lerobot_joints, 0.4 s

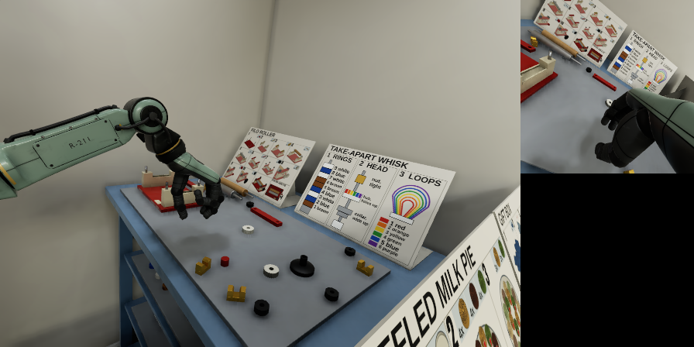R joints 1 -3 118 -5 -78 9, 548 -5 95, 0 1 -100, 98 -18 0, 36, tips 19 28 148, 30 83 150, 8 84 150, -13 49 79. Torso joints 791. Base. Camera 229 -540 370, 68 69 -25, 73 -68 13
{"j1.pos": 0.7, "j2.pos": -3.1, "j3.pos": 117.5, "j4.pos": -5.5, "j5.pos": -77.6, "j6.pos": 9.3, "grip.pos": 31, "thumb_x.pos": 19.3, "thumb_y.pos": 28.3, "thumb_z.pos": 148.2, "index_x.pos": 30.3, "index_y.pos": 83.2, "index_z.pos": 149.8, "middle_x.pos": 8.2, "middle_y.pos": 84.0, "middle_z.pos": 149.9, "ring_x.pos": -13.3, "ring_y.pos": 48.5, "ring_z.pos": 79.2, "t1.pos": 791.2, "forward.pos": 0.0, "left.pos": 0.0, "turn_left.pos": 0.0}

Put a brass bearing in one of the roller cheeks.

{"j1.pos": 0.7, "j2.pos": -3.8, "j3.pos": 116.5, "j4.pos": -24.3, "j5.pos": -83.8, "j6.pos": 38.3, "grip.pos": 32, "thumb_x.pos": 19.4, "thumb_y.pos": 28.1, "thumb_z.pos": 148.2, "index_x.pos": 30.2, "index_y.pos": 83.2, "index_z.pos": 149.8, "middle_x.pos": 8.1, "middle_y.pos": 84.0, "middle_z.pos": 149.9, "ring_x.pos": -13.3, "ring_y.pos": 48.5, "ring_z.pos": 79.4, "t1.pos": 791.2, "forward.pos": -0.2, "left.pos": 0.0, "turn_left.pos": 0.0}
